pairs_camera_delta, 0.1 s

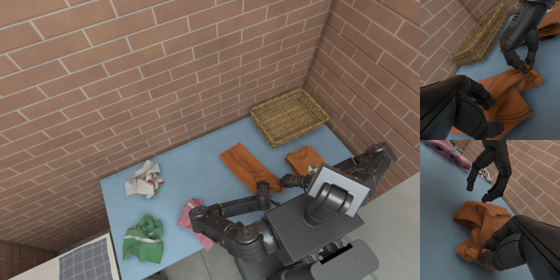R 403 254 1336, -17 42 89, -91 -42 2, 0, tips 13 31 105, 18 44 106, 2 41 105, -10 38 102, -23 40 91. L 290 275 1290, 9 45 89, -22 88 -42, 27, tips 13 -20 104, 17 -59 105, 3 -60 106, -11 -60 102, -23 -62 92. Base. Camera 1328, -7 -52 -85

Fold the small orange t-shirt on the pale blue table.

R: position x=+5 y=-3 z=+1 rotation rx=+1.0 ry=-4.4 rz=+0.3 thumb thumb_x=+6 thumb_y=+41 thumb_z=-26 index index_x=-3 index_y=-27 index_z=-14 middle middle_x=+3 middle_y=-12 middle_z=-7 ring ring_x=+0 ring_y=+0 ring_z=+0 | L: position x=+18 y=+9 z=+15 rotation rx=+0.1 ry=+0.1 rz=+0.0 grip=+1 thumb thumb_x=+0 thumb_y=+1 thumb_z=+0 index index_x=+0 index_y=-1 index_z=+0 middle middle_x=+0 middle_y=+0 middle_z=+0 ring ring_x=+0 ring_y=-1 ring_z=+0 little little_x=+0 little_y=+0 little_z=+0
